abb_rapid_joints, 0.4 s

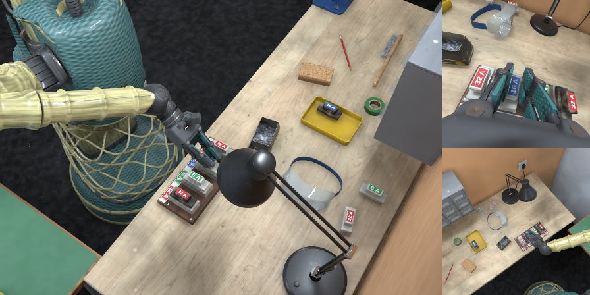R joints 140 28 55 131 62 54 101, 663 16 976, 75 19 -64, 25 -97 1, 21. Torso joints 450. Camera 1233 -402 2148, -41 34 -85, 66 75 -3
MoveAbsJ [139.8,28.4,55.2,131.3,61.6,54.4,100.8], vmax, fine, tool0;
g_MoveTo 21.2;
Set_torso [449.9];

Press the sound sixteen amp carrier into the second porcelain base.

MoveAbsJ [138.5,28.1,54.8,131.5,59.8,54.5,102.2], vmax, fine, tool0;
g_MoveTo 12.8;
